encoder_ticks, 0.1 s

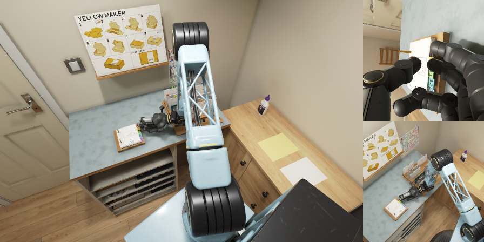R joints 32 57 0 117 100 66 -8, 688 -93 67, 64 66 -39, -10 -44 -89, 8, tips 0 -16 175, 30 19 178, 0 16 177, -30 -25 119. Torso joints 617. Camera 1 154 905, 51 -41 -76, -63 -78 0
2409,2699,2051,3384,3186,2794,1959,8,0,-16,175,30,19,178,0,16,177,-30,-25,119,617

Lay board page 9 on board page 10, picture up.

2385,2661,2020,3394,3164,2767,1906,7,0,-16,175,30,18,178,0,15,176,-30,-25,119,618
